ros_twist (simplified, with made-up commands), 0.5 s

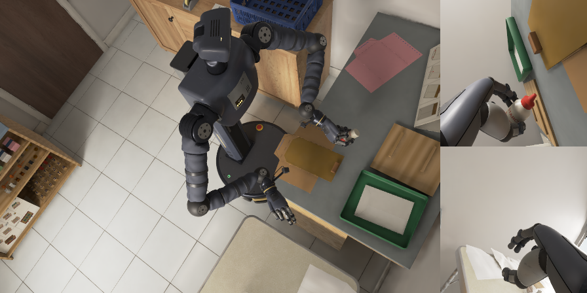R 485 -304 892, 64 -38 -67, 57 -34 74, 36, tips 15 21 124, 24 72 126, 7 72 125, -10 40 66, -22 39 60. L 530 142 901, 74 50 -45, -58 81 -5, 33, tips 15 -20 125, 23 -68 126, 6 -68 126, -10 -43 56, -22 -42 51. Base. Camera 717 -478 2454, -40 18 -90, 81 53 -25

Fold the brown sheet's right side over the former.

right_twist: {linear: {x: 0.000, y: 0.000, z: 0.000}, angular: {x: 0.00, y: 0.00, z: 0.00}}
right_gripper: {position: 0.036}
right_thumb: {thumb_x: 0.000, thumb_y: 0.000, thumb_z: 0.000}
right_index: {index_x: 0.000, index_y: 0.000, index_z: 0.000}
right_middle: {middle_x: 0.000, middle_y: 0.000, middle_z: 0.000}
right_ring: {ring_x: 0.000, ring_y: 0.000, ring_z: 0.000}
right_little: {little_x: 0.000, little_y: 0.000, little_z: 0.000}
left_twist: {linear: {x: -0.045, y: 0.012, z: -0.034}, angular: {x: 0.82, y: 0.02, z: -0.36}}
left_gripper: {position: 0.018}
left_thumb: {thumb_x: -0.002, thumb_y: -0.001, thumb_z: 0.000}
left_index: {index_x: 0.000, index_y: 0.000, index_z: 0.000}
left_middle: {middle_x: 0.000, middle_y: 0.000, middle_z: 0.000}
left_ring: {ring_x: 0.000, ring_y: 0.000, ring_z: 0.000}
left_little: {little_x: 0.000, little_y: 0.000, little_z: 0.000}
cmd_vel: {linear: {x: 0.000, y: 0.000}, angular: {z: 0.000}}
